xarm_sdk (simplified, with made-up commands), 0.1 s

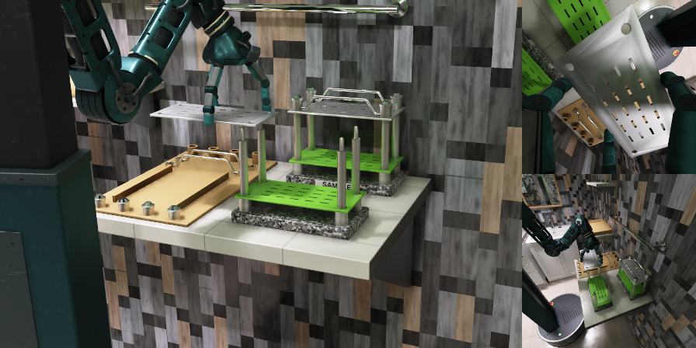R 384 -213 202, 0 0 -100, -24 97 0, 130, tips 0 -69 155, 76 44 150, -55 32 155. Base. Camera -945 -521 525, 93 18 -32, 18 -98 -3
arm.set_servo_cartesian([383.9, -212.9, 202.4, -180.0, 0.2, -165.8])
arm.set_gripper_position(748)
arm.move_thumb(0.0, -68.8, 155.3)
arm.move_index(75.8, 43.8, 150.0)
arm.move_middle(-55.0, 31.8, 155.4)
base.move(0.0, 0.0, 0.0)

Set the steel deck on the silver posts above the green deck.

arm.set_servo_cartesian([371.1, -264.9, 202.3, -179.8, 0.1, -165.9])
arm.set_gripper_position(661)
arm.move_thumb(0.0, -59.1, 156.5)
arm.move_index(41.9, 24.3, 157.2)
arm.move_middle(-39.0, 21.9, 155.9)
